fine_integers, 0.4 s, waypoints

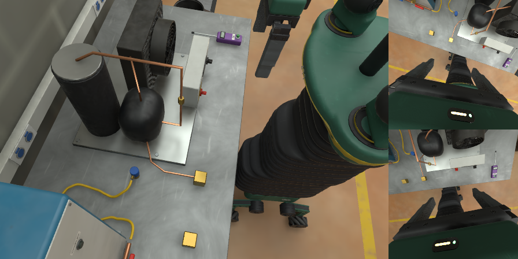R 431 -132 670, 0 0 -100, 0 -100 0, 110. L 416 175 719, 0 0 -100, 0 -100 0, 110. Camera 539 575 1097, -1 -48 -88, -100 -7 5
43083,-13197,66993,31414,2,-23,11000,41604,17454,71941,31415,10,-33,11000

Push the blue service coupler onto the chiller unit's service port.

43030,-13171,56600,31416,4,-15,11000,41576,17426,61635,31415,2,-16,11000
